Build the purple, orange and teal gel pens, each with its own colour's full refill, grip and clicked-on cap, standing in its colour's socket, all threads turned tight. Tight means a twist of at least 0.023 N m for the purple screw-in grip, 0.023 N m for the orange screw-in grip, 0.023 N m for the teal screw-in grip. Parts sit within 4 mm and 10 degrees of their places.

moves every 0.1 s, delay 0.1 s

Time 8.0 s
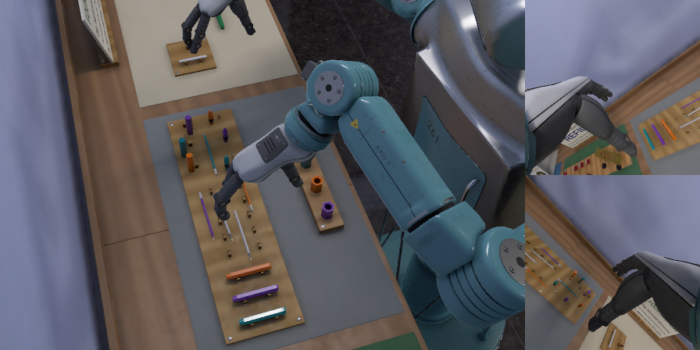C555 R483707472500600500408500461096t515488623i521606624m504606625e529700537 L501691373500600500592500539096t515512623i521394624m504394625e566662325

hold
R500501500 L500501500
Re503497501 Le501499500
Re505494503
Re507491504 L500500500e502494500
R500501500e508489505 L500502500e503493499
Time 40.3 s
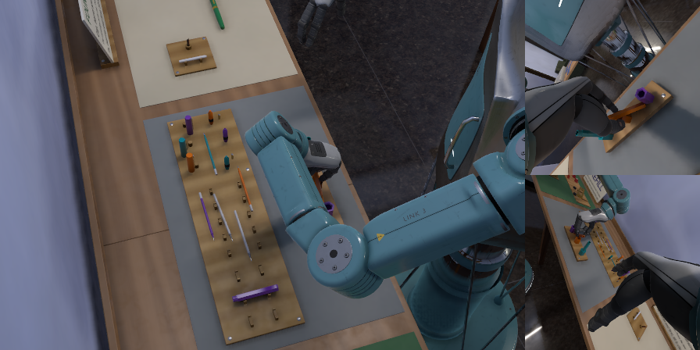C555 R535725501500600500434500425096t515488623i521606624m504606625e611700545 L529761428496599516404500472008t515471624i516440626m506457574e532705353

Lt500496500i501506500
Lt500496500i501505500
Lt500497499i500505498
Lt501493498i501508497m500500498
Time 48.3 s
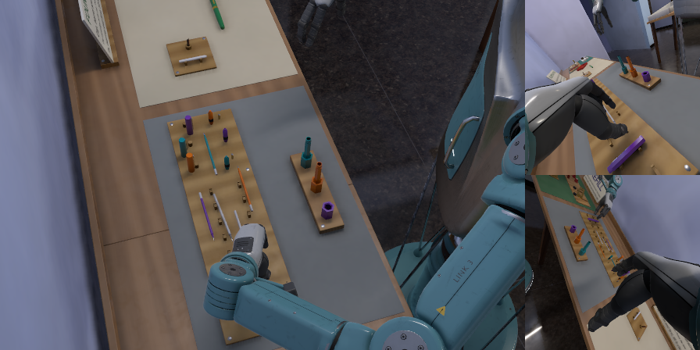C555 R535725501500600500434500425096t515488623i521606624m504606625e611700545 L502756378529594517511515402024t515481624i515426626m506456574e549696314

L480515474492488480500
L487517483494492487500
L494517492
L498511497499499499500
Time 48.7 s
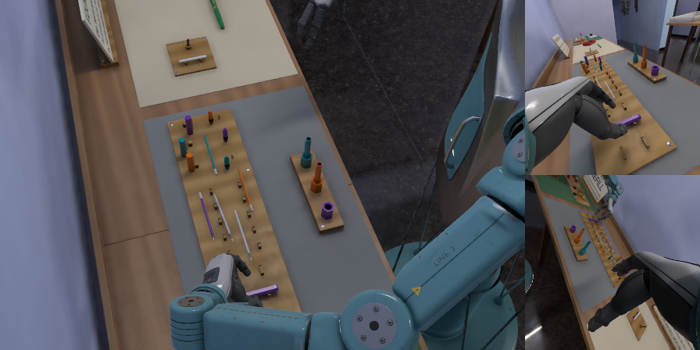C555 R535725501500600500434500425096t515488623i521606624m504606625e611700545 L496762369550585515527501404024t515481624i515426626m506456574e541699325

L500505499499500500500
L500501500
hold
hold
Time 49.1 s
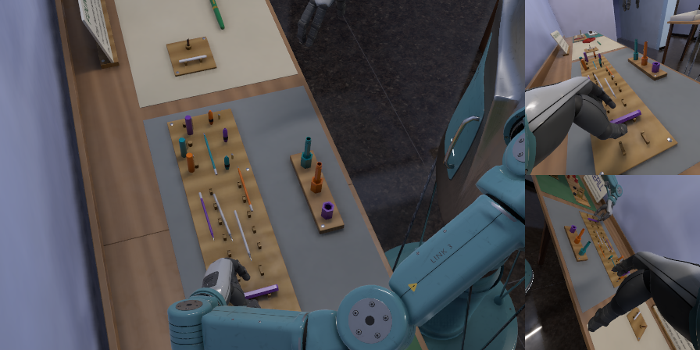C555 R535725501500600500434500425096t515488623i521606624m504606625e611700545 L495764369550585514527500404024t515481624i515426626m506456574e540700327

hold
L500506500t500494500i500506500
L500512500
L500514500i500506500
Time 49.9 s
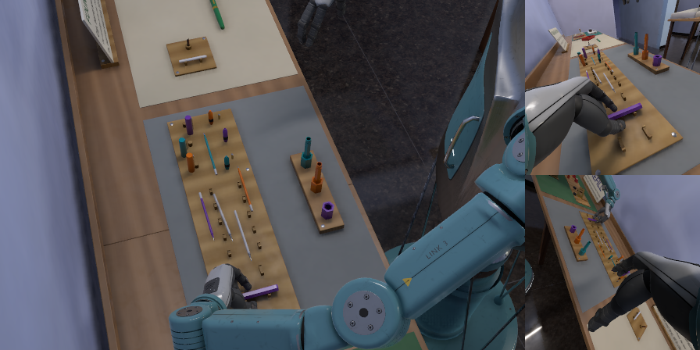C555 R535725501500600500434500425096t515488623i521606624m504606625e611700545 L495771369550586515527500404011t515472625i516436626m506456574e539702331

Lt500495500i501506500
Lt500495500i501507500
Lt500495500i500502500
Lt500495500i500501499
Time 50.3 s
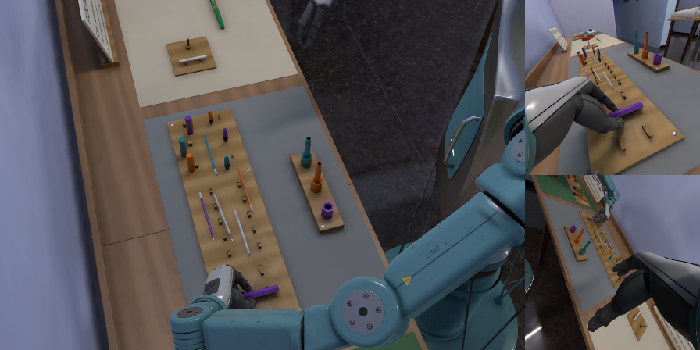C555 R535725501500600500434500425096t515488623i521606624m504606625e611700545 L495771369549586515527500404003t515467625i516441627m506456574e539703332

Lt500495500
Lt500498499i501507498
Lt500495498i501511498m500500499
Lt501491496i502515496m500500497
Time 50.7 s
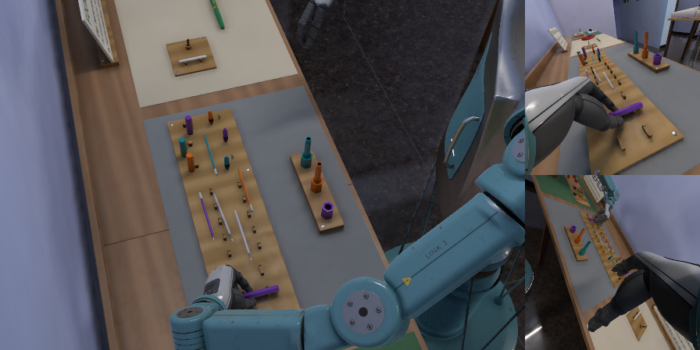C555 R535725501500600500434500425096t515488623i521606624m504606625e611700545 L495771369549586514527500404001t515465625i516441626m506456574e539703332

Lt501491497
L500498500m500500497
L500490501500500501500m500500497e502493489
L502482503501502503500t500493498m500500497
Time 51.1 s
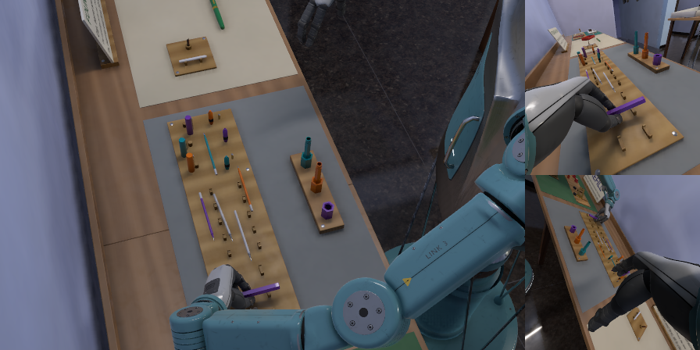C555 R535725501500600500434500425096t515488623i521606624m504606625e611700545 L495771369549586514527500404000t516461623i517450624m506456571e539703332

L509481509505507509500m500500497
L517485516508512515500m500500497
L522487521511515519500i501506498m500500497
L524487524512517521500m500500497
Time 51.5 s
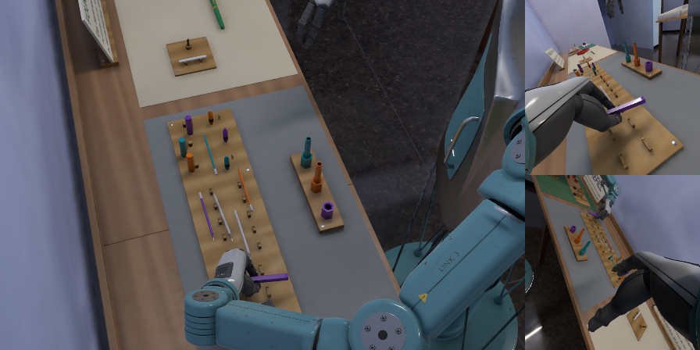C555 R535725501500600500434500425096t515488623i521606624m504606625e611700545 L500764374537592516514511402000t515460623i517450624m507456567e544700322

L524488524513518522500m500500497
L523488524513518523500m500499498
L523489524513518523500t501493498m500499498e514497487
L524489523512518522500
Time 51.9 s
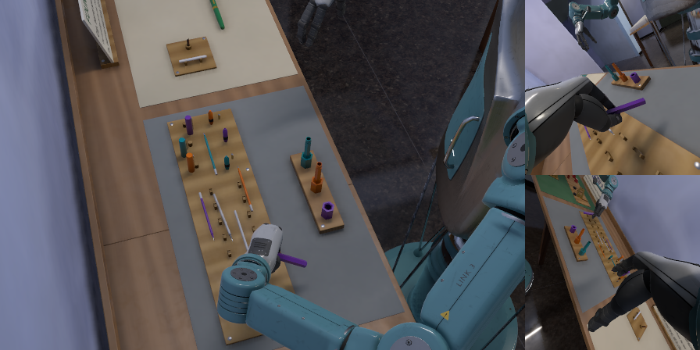C555 R535725501500600500434500425096t515488623i521606624m504606625e611700545 L508759385510596527482528406000t515460623i517450624m507456564e552699314

L524490523512517522500
L523490523512517522500i501507498
L522490522512518522500
L522491522513518522500i501508497
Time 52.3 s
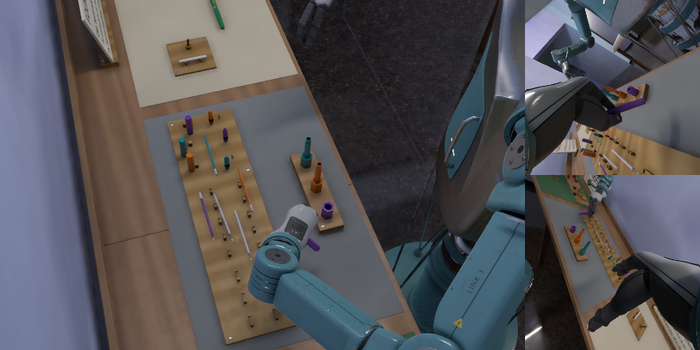C555 R535725501500600500434500425096t515488623i521606624m504606625e611700545 L518754395488589543449532420000t515460623i517449625m507455563e557699310

L522491523513518522500t501492498
L522491523512518523500
L522491523512518523500
L521492523512518522500e503508503
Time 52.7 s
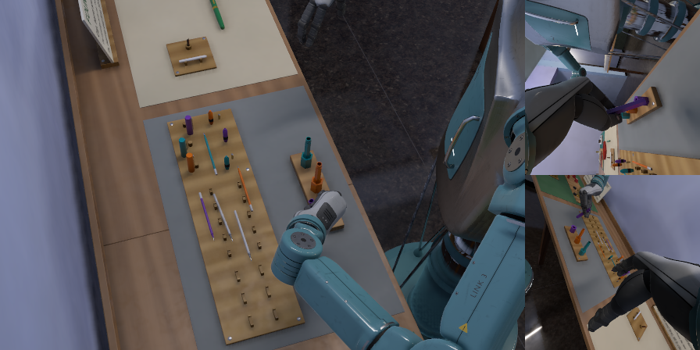C555 R535725501500600500434500425096t515488623i521606624m504606625e611700545 L527749405475573563421522443000t515460624i517450625m507455563e560702310

L519493521511516520500i501508497
L516495518510514518500
L511503511507509512500
L506509505503505505500
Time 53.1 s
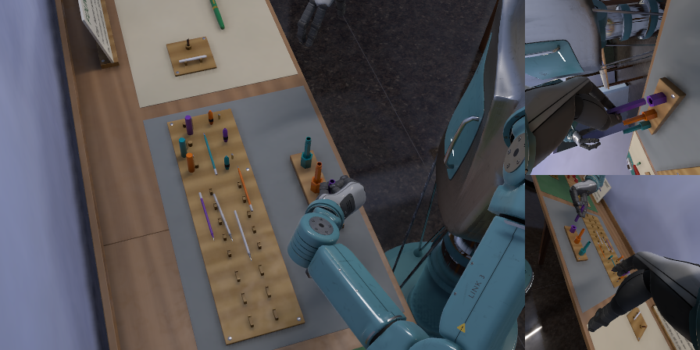C555 R535725501500600500434500425096t515488623i521606624m504606625e611700545 L534746415473554579407504465000t515460624i517450625m507455563e562706312

L502508502
L500503501t501491497
hold
hold
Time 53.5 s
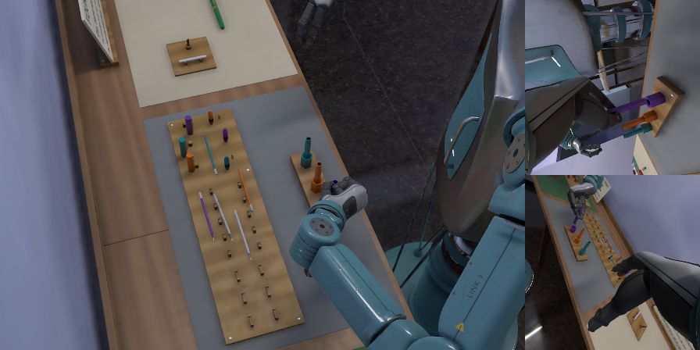C555 R535725501500600500434500425096t515488623i521606624m504606625e611700545 L535749415474553581406503467000t515460624i517450625m507455563e562708313

hold
L500500500500500501500
L499501500500498501500
L498502501500496500500
L498502502500495499500
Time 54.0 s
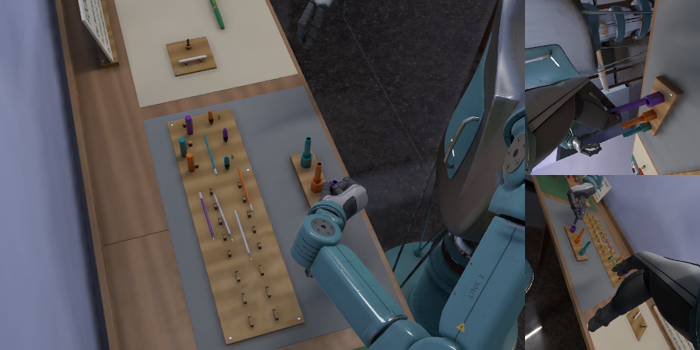C555 R535725501500600500434500425096t515488623i521606624m504606625e611700545 L535749415472553580406502465000t515460624i517450625m507455563e562708313

L498503502500494499500
L499505502500495500500
L499508501
L500511500
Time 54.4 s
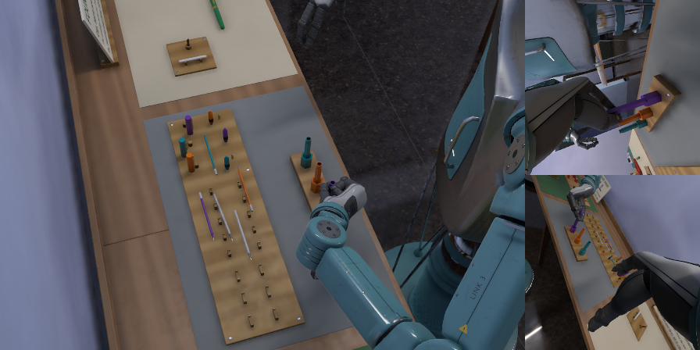C555 R535725501500600500434500425096t515488623i521606624m504606625e611700545 L534751416466553578409503459000t515460624i517450625m507455563e564708312

L500513500
L500515500
L500514500
L500511500
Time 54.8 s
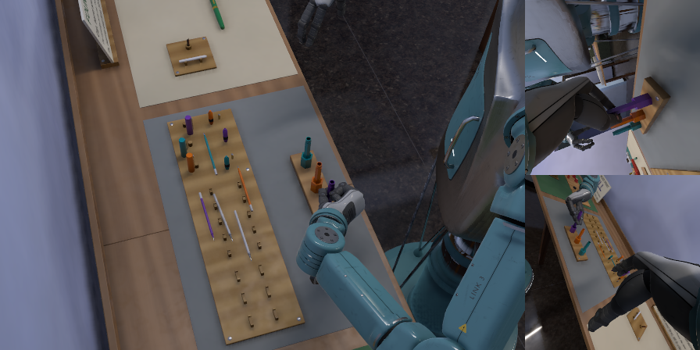C555 R535725501500600500434500425096t515488623i521606624m504606625e611700545 L534756416466553578409503459000t515460624i517450625m507455563e565711314

hold
hold
hold
L500499499501500499500
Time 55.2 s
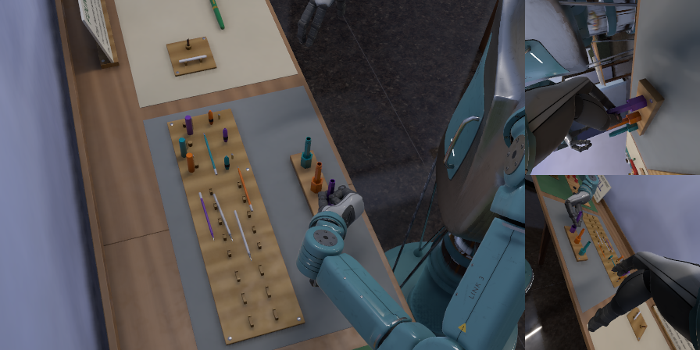C555 R535725501500600500434500425096t515488623i521606624m504606625e611700545 L534758416466553578409503459000t515460624i517450625m507455563e566712315

L500498499502500499500
L500498499
hold
L500502500500500499500i502509497
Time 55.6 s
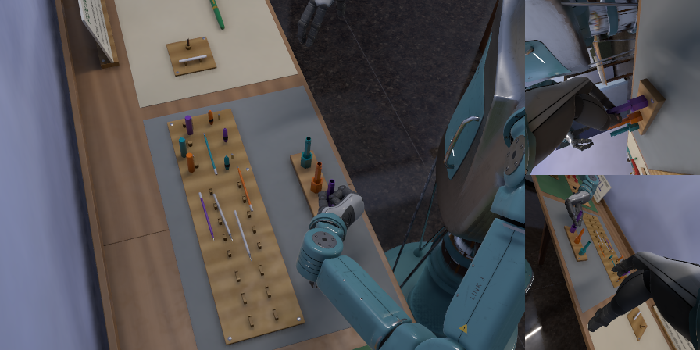C555 R535725501500600500434500425096t515488623i521606624m504606625e611700545 L534758416467552579409504459000t515460624i517450625m507455563e566712315

L500505500
L500505500
L500505500
L500504500
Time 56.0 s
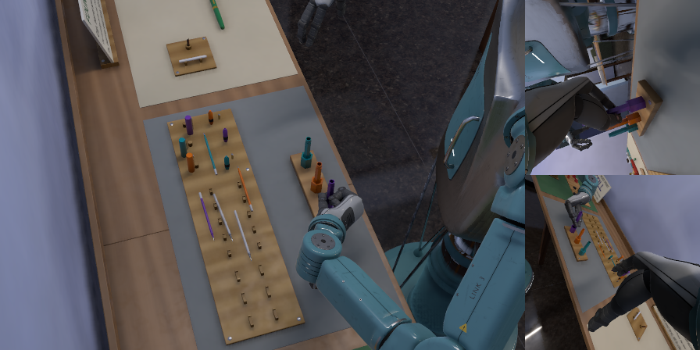C555 R535725501500600500434500425096t515488623i521606624m504606625e611700545 L534759416467552579409505459000t515460624i518450625m507455563e566713315

Lt501493498i500508497
Lt501494498i500506497
hold
Lt502495499i501504499m500500501
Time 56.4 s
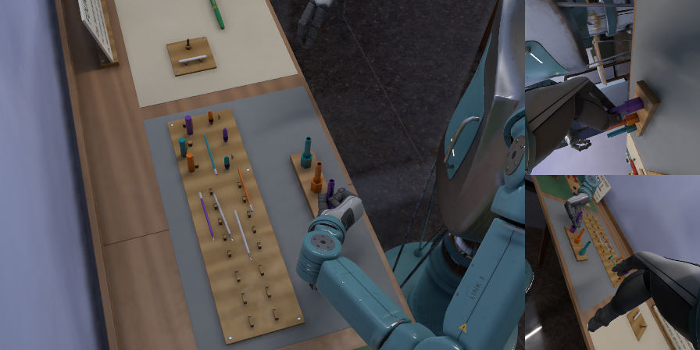C555 R535725501500600500434500425096t515488623i521606624m504606625e611700545 L534760416467552579409505459000t515461624i517450625m507455563e566713315

L500499500t501496499i501503499m500501502
L500497500501500501500m500501503
L500498501504500501500i500505499
L500499501506500502500m500500502
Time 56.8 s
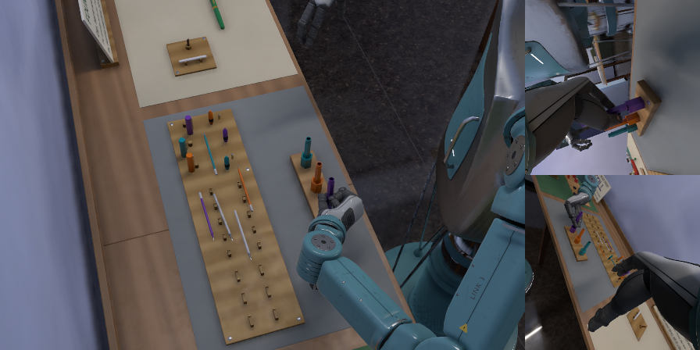C555 R535725501500600500434500425096t515488623i521606624m504606625e611700545 L534759416467551579409505459000t515461624i517449625m507456565e566713315

L500500501
Lm500500501
L500502500
L500503500e498499500
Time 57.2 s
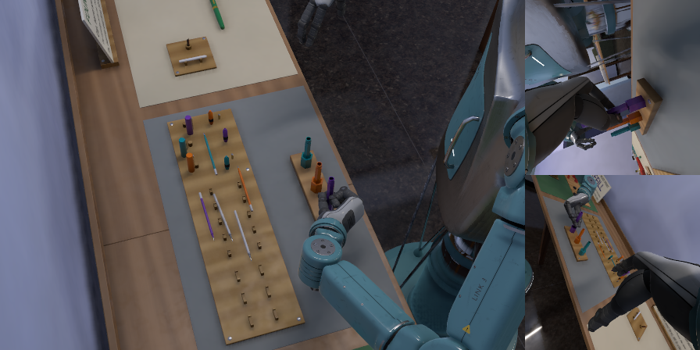C555 R535725501500600500434500425096t515488623i521606624m504606625e611700545 L534759416466547582409505459000t515461624i517449625m507456566e568714316

L500504500
L499504500
L500503500
hold
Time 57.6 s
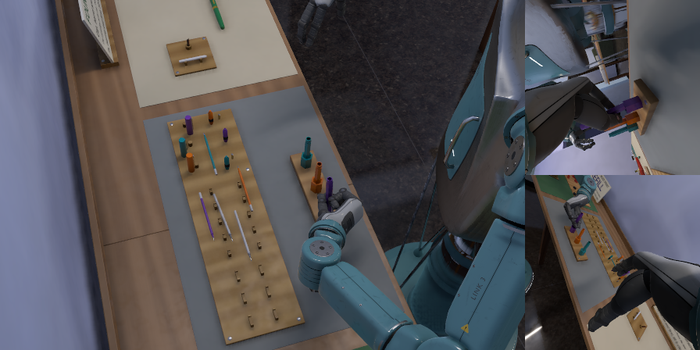C555 R535725501500600500434500425096t515488623i521606624m504606625e611700545 L534761416466547582409505459000t515461624i517449625m507456566e568715316

hold
R500501488499502500500t500502501i500498501m500497500
R500503474499503499500t500508501i500492501m500492500
R499504462498504498500t500511501i500489501m500488500
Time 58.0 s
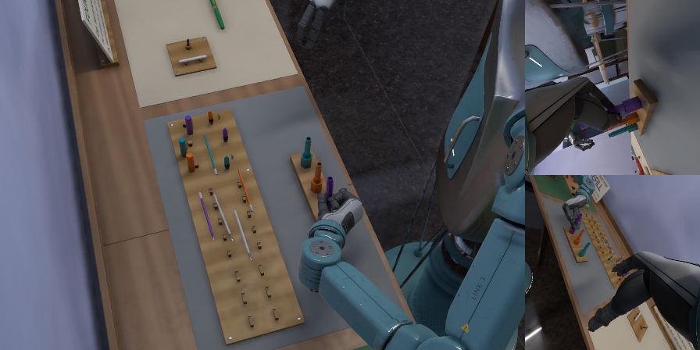C555 R535725497500600499433500426096t515489623i521605625m504605625e611700545 L534761416466547582409505459000t515461624i517449625m507456566e568715316

R499504456498505498500t500512500i500487500m500488500
R500505453498506499500t500512500i500489500m500488500
R500505453498506499500t500512500i500489500m500488500
R499504453498505499500t500514500i500488500m500488500
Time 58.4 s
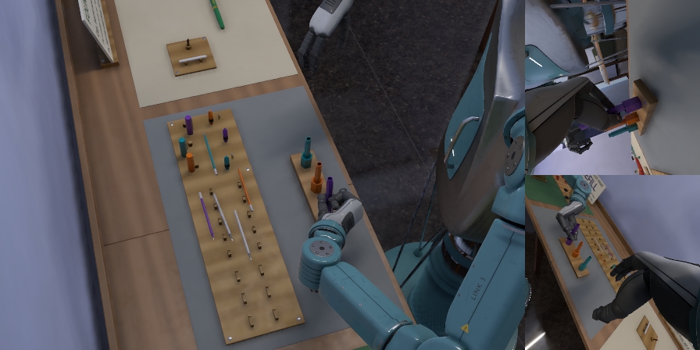C555 R535727479502600497428500431071t515504624i521589625m504590625e603706539 L534761416466547582409505459000t515461624i517449625m507456566e568715316

R499504453498505499500t500513500i500488500m500488500
R500505453498505499500t500511500i500488500m500488500
R500505453497506498500t500508500i500495500m500495500
R500504453497506498500t500502500i500496500m500495500
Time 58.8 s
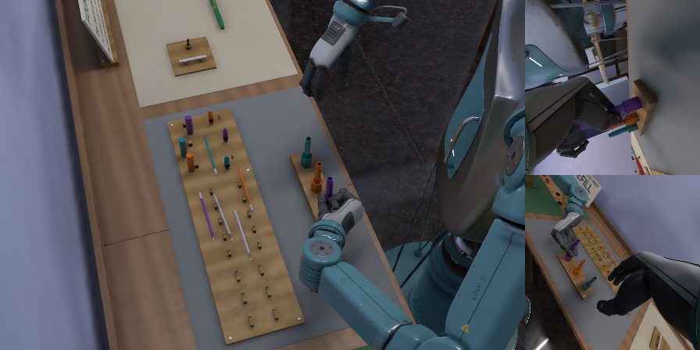C555 R535729458504600494422499437042t515518624i521574626m504575625e594713528 L534761416466547582409505459000t515461624i517449625m507456566e568715316

R499504453498506499500t500502500i500498500
R499505453498505499500i500497500
R500505453498505499500t501510498i500492498m500496499
R500504453498505499500t500502500i500498500m500499500
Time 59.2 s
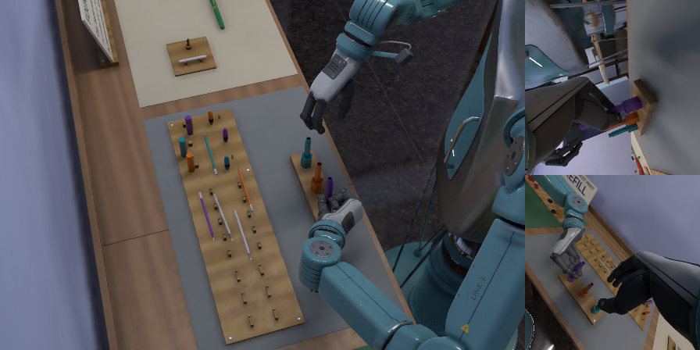C555 R534731438506599490417499444036t515521624i521571625m504572625e585718513 L534761416466547582409505459000t515461624i517449625m507456566e568715316

R500505454498505499500i500502500
R500507458498505499500t499496501i500504501
R500509466498504499500m500501500
R500513479498503499500
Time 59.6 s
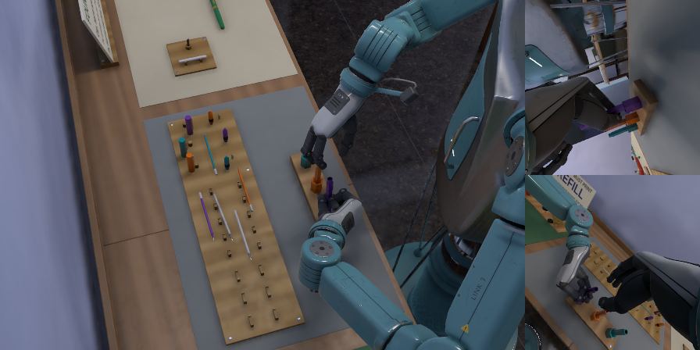C555 R534733419507599487413500450033t515523624i521571625m504571625e580721497 L534761416466547582409505459000t515461624i517449625m507456566e568715316

R500515490 Lt500496499
R500510497
hold
hold
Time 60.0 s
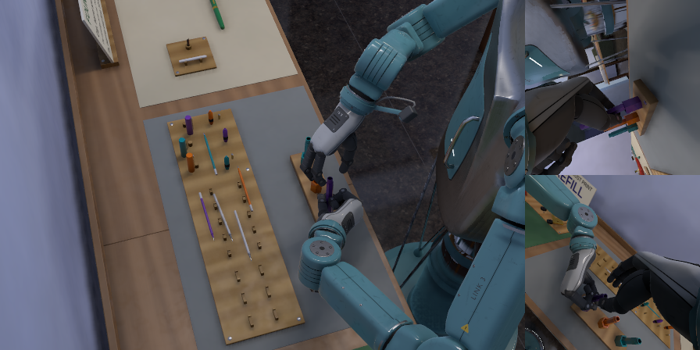C555 R534738415507599486412499452035t515522624i521572625m504572625e581723493 L534761416466547582409505459000t514461624i517449625m507456566e568715316

hold
R500507502498500501500
R500513504496500501500
R500515503496500501500
R500514500
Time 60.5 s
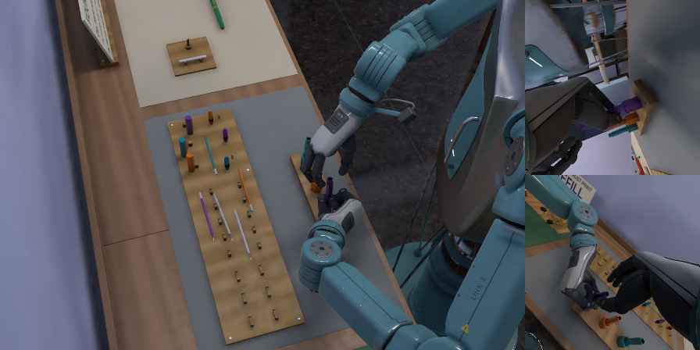C555 R534741416506598483412497452035t515522624i521572625m504572625e584724495 L534761416466547582409505459000t514461624i517449625m507456566e568715316

R500514499
R500513498
R501508499
Lt501496499
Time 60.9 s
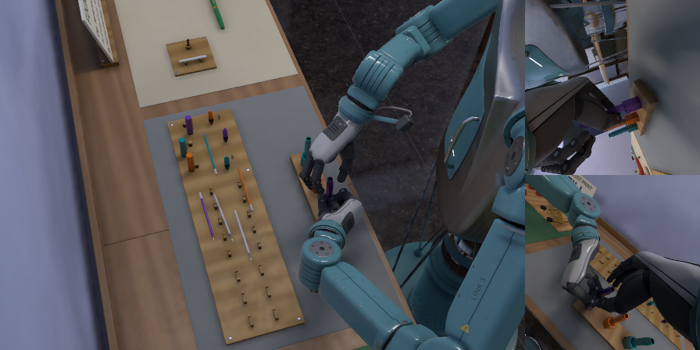C555 R534747415506598481412496452035t515522624i521572625m504572625e587726496 L534761416466547582409505459000t514461624i517449625m507456566e568715316

hold
hold
Rt500506500i500495500m500495500
hold
Ri500495500m500495500
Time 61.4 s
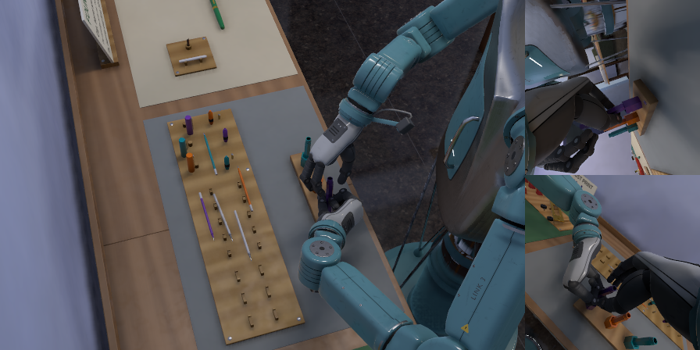C555 R534747415506598481412496452033t515523624i521571625m504571625e588726496 L534761416466547582409505459000t514461624i517449625m507456566e568715316

Rt500505500i500494500m500495500
Rt500504500i500495500m500495500
Rt500504500i500494500m500495500
Rt500504500i500494500m500495500
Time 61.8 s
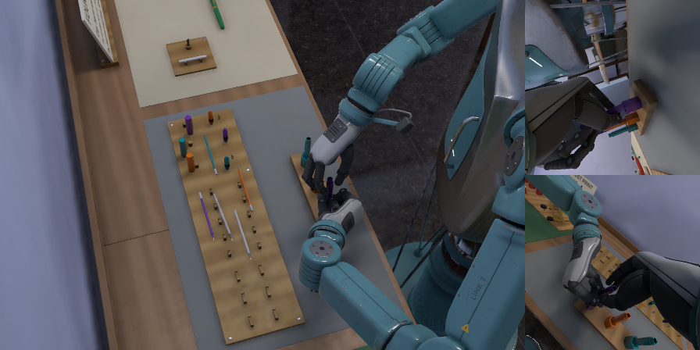C555 R534747415506598481412496452019t515530624i521563626m504564625e587726496 L534761416466547582409505459000t514461624i517449625m507456566e568715316

Rt500504500i500494500m500495500
Rt500505500i500494500m500495500
Rt500505500i500494500m500495500
Rt500500499i500499500m500495500
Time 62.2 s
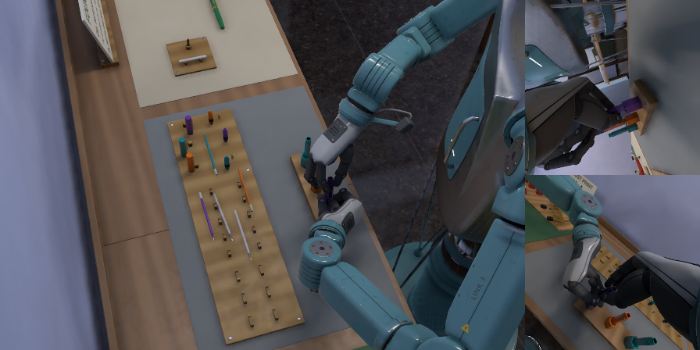C555 R534747415506598481412496452009t515534625i521558626m504558625e587726496 L534761416466547582409505459000t515461624i517449625m507456566e568715316

Rt500499500i500500499m500495500
Rt500502500i500498499m500497500
Rt501508498i500493498m500500499
Rt501512497i499491498m500500499
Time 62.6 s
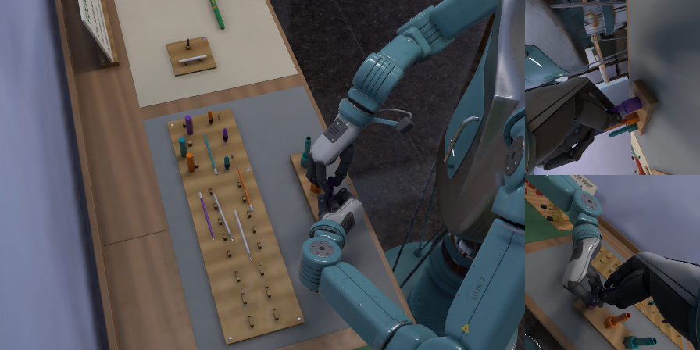C555 R534747415506598481412496452007t515533625i521557626m504553626e587726496 L534761416466547582409505459000t514461624i517449625m507456566e568715316

Rt501510497i499492498
Rm500498499
hold
hold
Rm500497498
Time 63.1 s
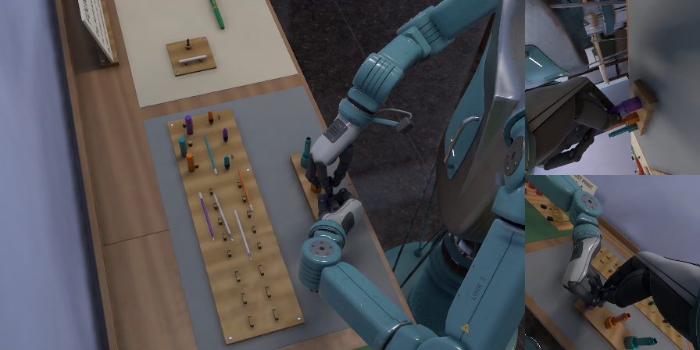C555 R534747415506598481412496452004t515536624i521555626m504555625e587726496 L534761416466547582409505459000t515461624i517449625m507456566e568715316

Rt501509497i499493497
hold
hold
Ri500493498
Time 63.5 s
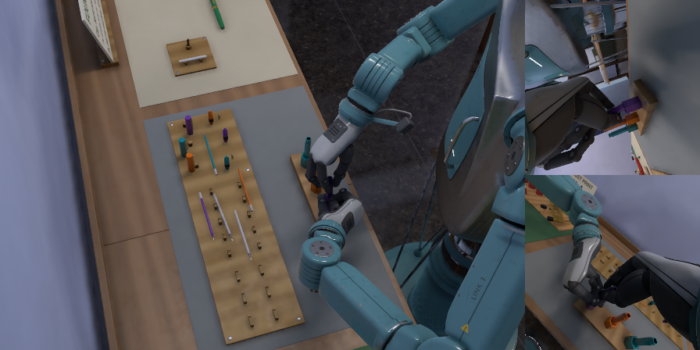C555 R534747415506598481412496452003t515536624i521555626m504554625e588726496 L534761416466547582409505459000t515461624i517449625m507456566e568715316

Ri500492498
Rt501509497
Ri499492497
Rt501510497m501497499 Lt500498499i500502499
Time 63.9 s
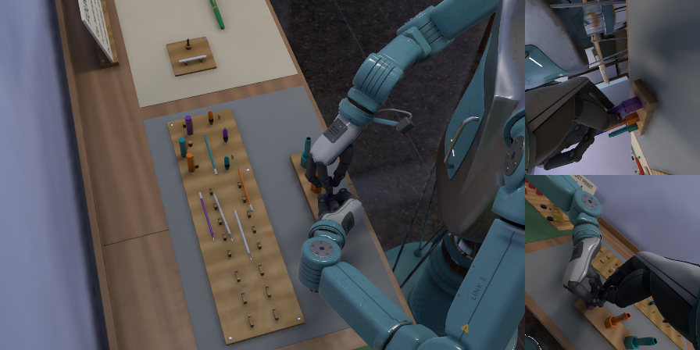C555 R534747415506598481412496452003t515536624i522554626m504555625e588726496 L534761416466547582409505459000t515461624i517449625m507456566e568715316

Lt500501500i500501500
Li500499500
Rm500496498 Lt500502500i500498500
Lt500502500i500498500
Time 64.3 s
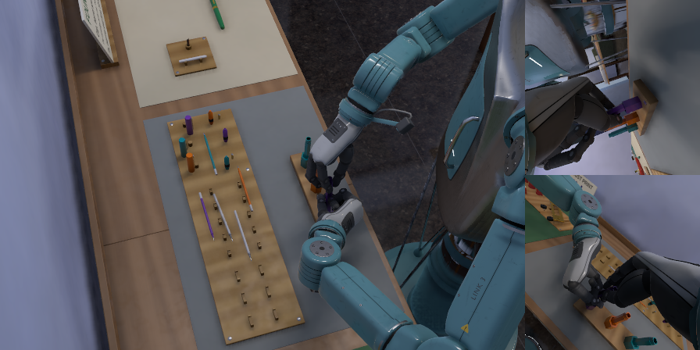C555 R534747415506598481412496452003t515536624i522554626m504555625e588726496 L534761416466547582409505459000t514462624i517449626m507456566e568715316

Lt500502500i499496500
Lt501508500i498485500m500500503
Lt501515499i498476498m500501505
Lt501513500i499476497m500500506
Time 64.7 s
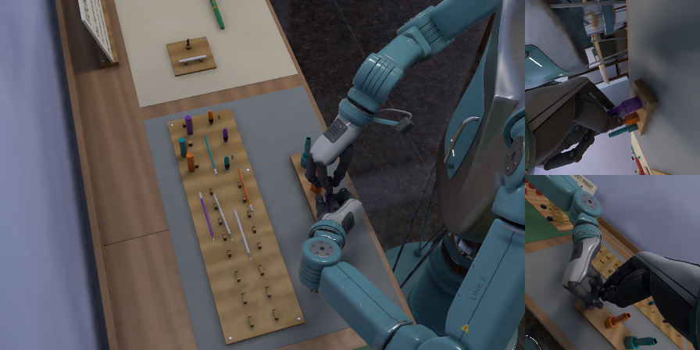C555 R534747415506598481412496452002t515536624i522553626m504554625e588726496 L534761416466547582409505459003t515468625i516443626m507456568e568715316

Lt500507500i499489499m500500502
Li500499501m500500502
Lm500500502
Li500503501
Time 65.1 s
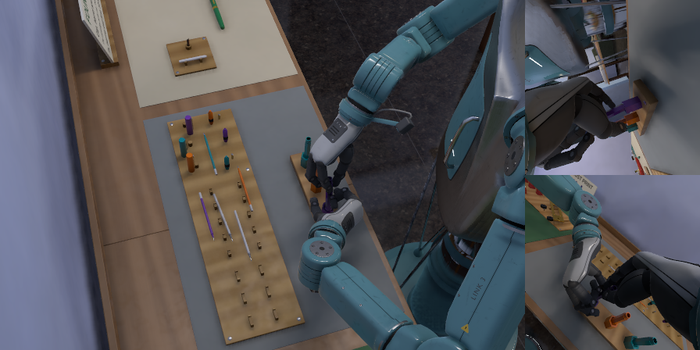C555 R534747415506598481412496452002t515536624i522553626m504554625e587726496 L534761416466547582409505459020t515477624i515427625m507457572e568715316

Lm500500502
Li500501500
Lm499500502
Rt501507498i499495498m501497499
